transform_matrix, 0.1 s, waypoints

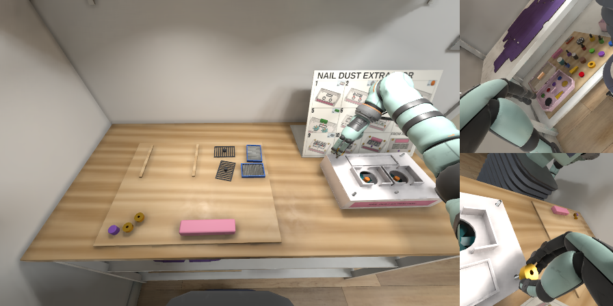R 548 -356 894, 0 0 -100, -52 85 0, 16, tips 13 23 104, 20 53 105, 5 52 104. L 70 331 469, 0 0 -100, -100 0 0, 81, tips 13 10 103, 18 -89 104, 3 -89 105. Base. Head 0 38. Camera 175 0 1309, 66 0 -75, 0 -100 0
right matrix: -0.852 -0.524 0.003 0.548 -0.524 0.852 0.003 -0.356 -0.004 0.001 -1.000 0.894; gripper: 0.016; thumb: 0.013 0.023 0.104; index: 0.020 0.053 0.105; middle: 0.005 0.052 0.104
left matrix: -0.001 -1.000 -0.003 0.070 -1.000 0.000 0.002 0.331 -0.002 0.003 -1.000 0.469; gripper: 0.081; thumb: 0.013 0.010 0.103; index: 0.018 -0.089 0.104; middle: 0.003 -0.089 0.105
base: 0.000 0.000 0.000
head: 0.000 0.662

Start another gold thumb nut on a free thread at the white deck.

right matrix: -0.852 -0.524 0.003 0.548 -0.524 0.852 0.004 -0.357 -0.005 0.001 -1.000 0.893; gripper: 0.002; thumb: 0.016 0.041 0.098; index: 0.019 0.043 0.102; middle: 0.005 0.046 0.101
left matrix: -0.001 -1.000 -0.001 0.070 -1.000 0.001 -0.001 0.332 0.001 0.001 -1.000 0.469
head: -0.012 0.660
